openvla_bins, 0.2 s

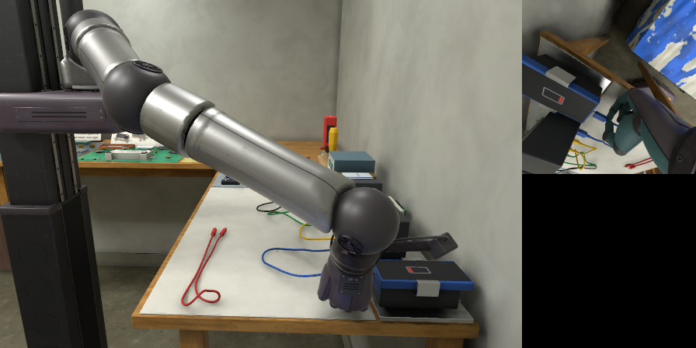R 153 169 626, 13 0 99, -6 100 0, 0, tips 16 37 106, 19 53 108, 6 44 66, -10 42 59, -22 41 54. Base. Camera 377, 0 -96 -27

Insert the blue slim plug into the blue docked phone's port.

130 128 128 128 128 128 0 129 130 128 129 127 128 128 128 127 128 128 127 128 129 127 128 128 128
